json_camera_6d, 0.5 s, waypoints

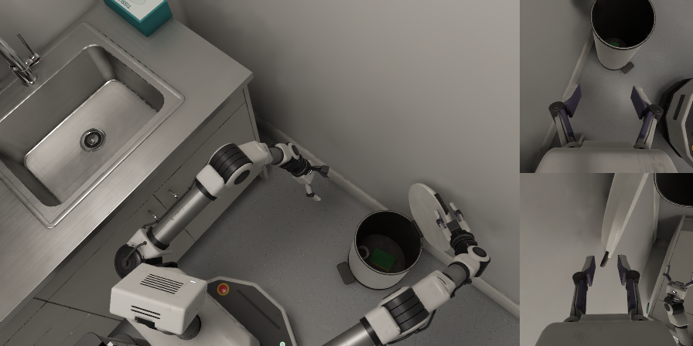R 589 123 1467, -2 -56 83, -82 48 30, 38. L 220 50 1642, 61 50 62, -37 87 -33, 82. Camera 2064, -11 -39 -91
{"right": {"position": [0.589, 0.123, 1.467], "rotation": [0.567, 0.672, 0.476, -0.823, 0.479, 0.305], "gripper": 0.038}, "left": {"position": [0.220, 0.050, 1.642], "rotation": [0.698, 0.026, -0.716, -0.371, 0.868, -0.330], "gripper": 0.082}}

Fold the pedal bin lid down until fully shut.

{"right": {"position": [0.590, 0.123, 1.467], "rotation": [0.577, 0.666, 0.473, -0.816, 0.487, 0.311], "gripper": 0.027}, "left": {"position": [0.219, 0.050, 1.641], "rotation": [0.697, 0.025, -0.717, -0.372, 0.867, -0.332], "gripper": 0.082}}
